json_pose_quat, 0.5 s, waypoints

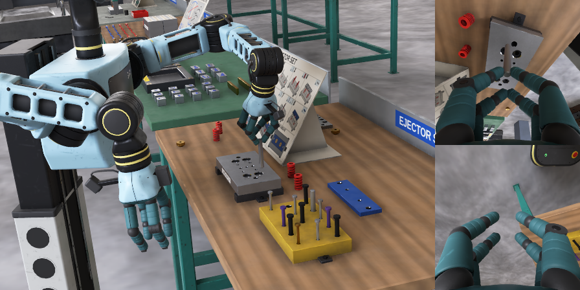R 270 -451 1020, 14 1 -99, 0 100 1, 22, tips 19 -19 131, 19 19 131, -19 19 131, -19 -20 131. L 410 160 982, -18 27 -94, -81 -58 -1, 6, tips 19 11 130, 19 -12 130, -19 -6 128, -19 6 128. Base. Camera 521 -1387 1521, -13 93 -34, 99 11 -8
{"right": {"position": [0.270, -0.451, 1.020], "rotation": [0.069, 0.000, 0.998, 0.003], "gripper": 0.022, "thumb": [0.019, -0.019, 0.131], "index": [0.019, 0.019, 0.131], "middle": [-0.019, 0.019, 0.131], "ring": [-0.019, -0.020, 0.131]}, "left": {"position": [0.410, 0.160, 0.982], "rotation": [0.080, -0.877, 0.451, 0.146], "gripper": 0.006, "thumb": [0.019, 0.011, 0.130], "index": [0.019, -0.012, 0.130], "middle": [-0.019, -0.006, 0.128], "ring": [-0.019, 0.006, 0.128]}, "base": [0.000, 0.000, 0.000]}

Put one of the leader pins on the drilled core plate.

{"right": {"rotation": [0.068, 0.000, 0.998, 0.002]}, "left": {"position": [0.339, 0.304, 0.978], "rotation": [0.080, -0.876, 0.450, 0.155], "gripper": 0.000, "thumb": [0.019, 0.001, 0.126], "index": [0.019, 0.003, 0.124], "middle": [-0.019, 0.002, 0.124], "ring": [-0.019, -0.003, 0.124]}}
